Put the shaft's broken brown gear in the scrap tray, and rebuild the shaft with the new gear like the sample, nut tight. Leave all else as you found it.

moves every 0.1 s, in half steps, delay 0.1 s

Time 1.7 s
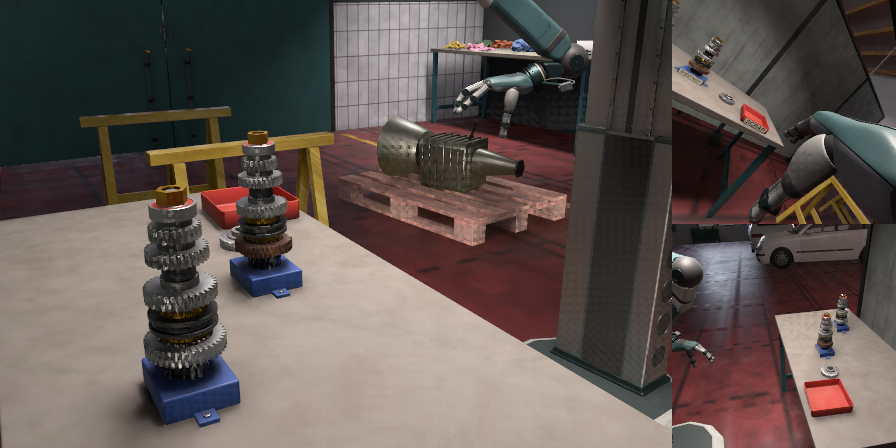C518 R578555618453588494412453499096t515488623i521606624m504606625e565459622

hold
R489496497501498497500
R472490491501496495500
R450480483501494490500
R434470474502492485500
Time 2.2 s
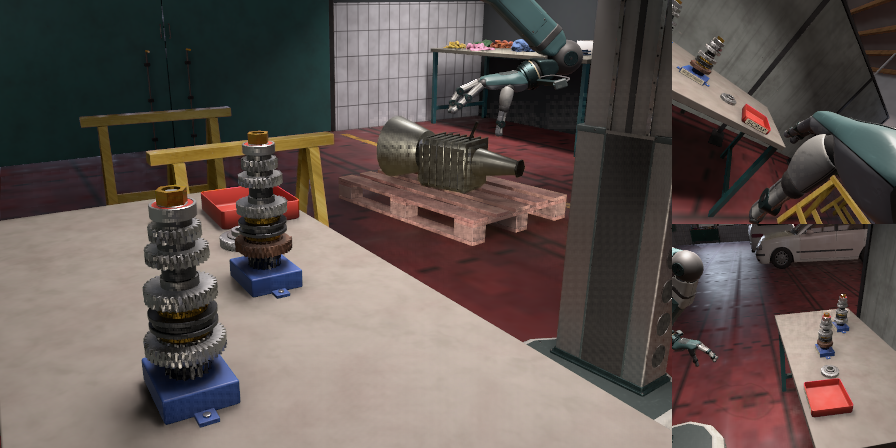C518 R572553616457590494410457497096t515488623i521606624m504606625e564450620

R429458467504490484500
R434448463504488484500
R443440462506488483500
R453432460505488481500
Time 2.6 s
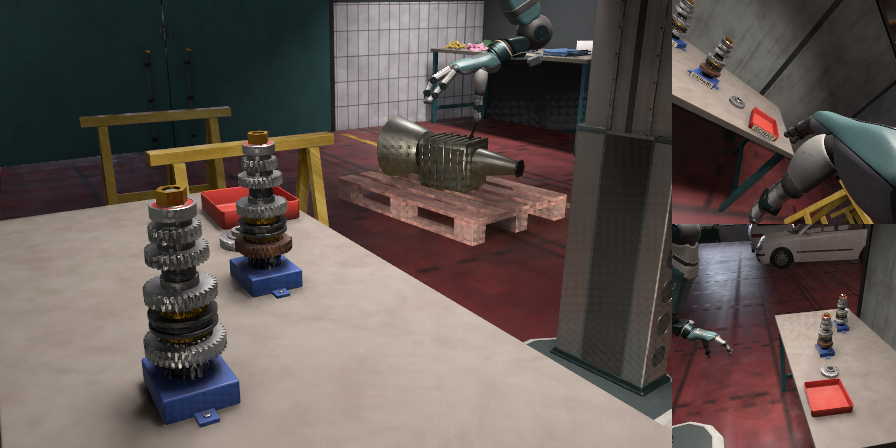C518 R558543609469595494406469488096t515488623i521606624m504606625e566420614

R465426460505488481500
R475420461506488483500
R485428467505490485500
R496446474505492488500
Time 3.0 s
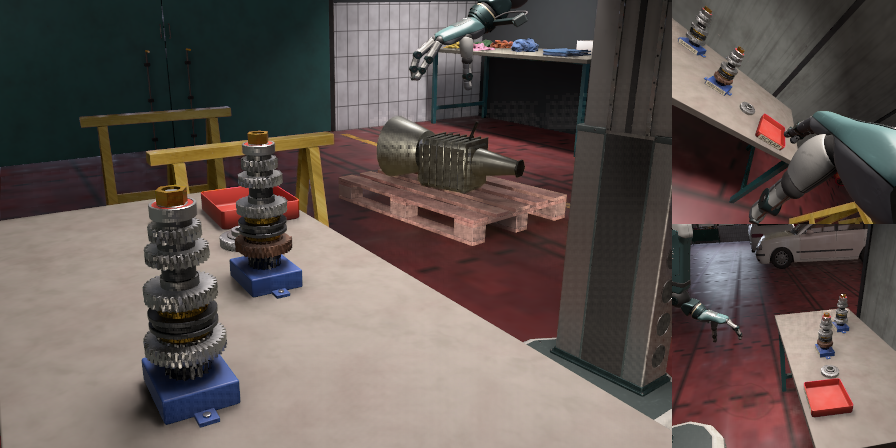C518 R553527601482598496404482478096t515488623i521606624m504606625e580392611

R501468486502496492500
R500486496
R499498498
hold
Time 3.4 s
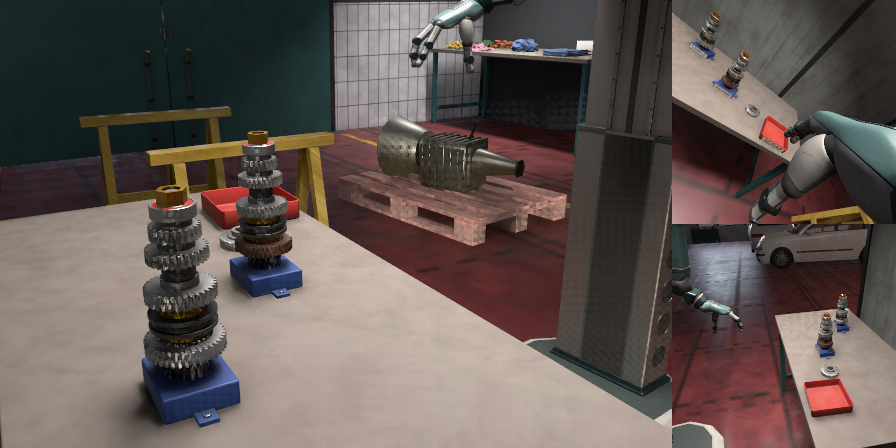C518 R553522599486599496404485477096t515488623i521606624m504606625e584386611

hold
hold
B501500500
B505500500
B514500500
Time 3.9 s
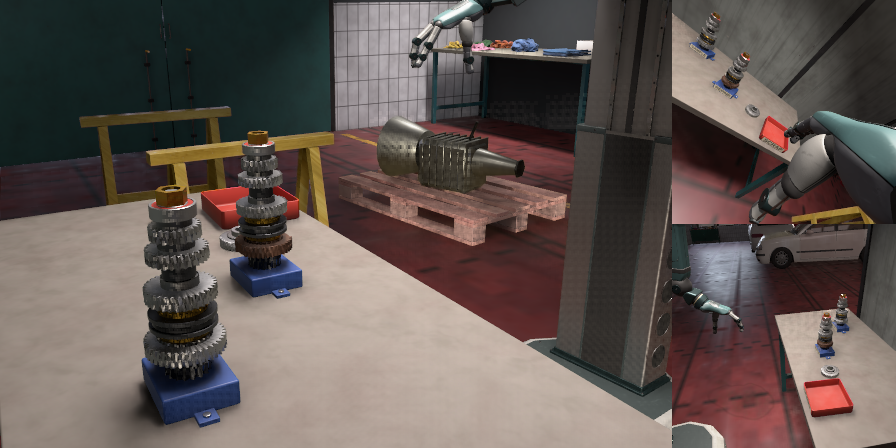C518 R552522599486599496404485477096t515488623i521606624m504606625e583386610

B524500500
B533500500
B541500500
B548500500
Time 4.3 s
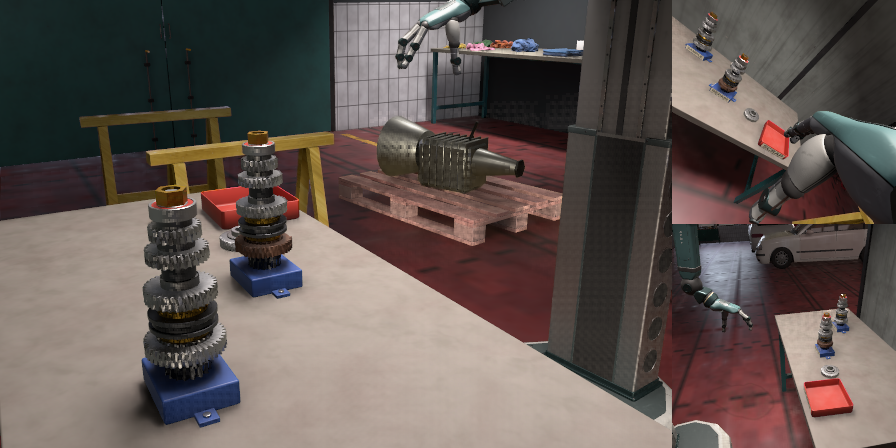C518 R541522591486599496404485477096t515488623i521606624m504606625e572386603

B554500500
B559500500
B565500500
B567500500
